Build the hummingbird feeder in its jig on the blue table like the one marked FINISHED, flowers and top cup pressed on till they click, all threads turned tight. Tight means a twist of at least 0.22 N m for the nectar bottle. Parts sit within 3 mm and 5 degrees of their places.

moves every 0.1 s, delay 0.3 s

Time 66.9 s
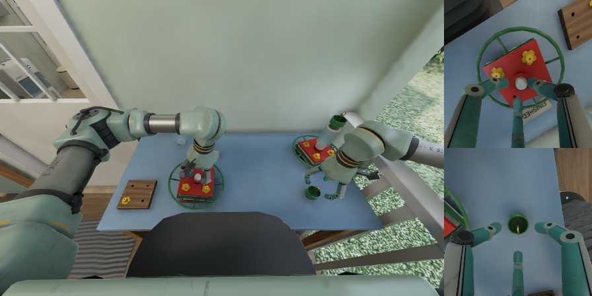C549 R592629317500600500423500437065t500460647i535520647m465520647e641556268 L480622325482598499402482498038t500527647i523487646m477486646e420569321

hold
L498500499
L498504499
L499509499501500501500
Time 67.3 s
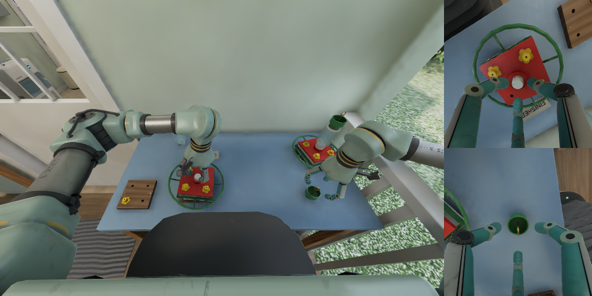C549 R592630317500600500423500437065t500460647i535520647m465520647e641556268 L479622326483599500402483498038t500527647i523487646m476486646e419569321

L498514499
L498515498
L497510499500500500500
L498505499
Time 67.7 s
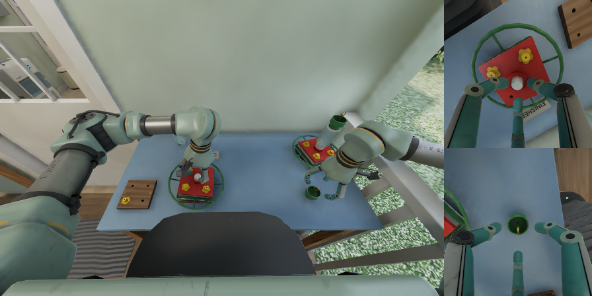C549 R592629317500600500423500437065t500460647i535520647m465520647e641556268 L479624326482598500402482498038t500527647i523487646m476486646e420571321

hold
Lt500495500i497502500m503502500
Lt500487500i490506500m510506500
hold
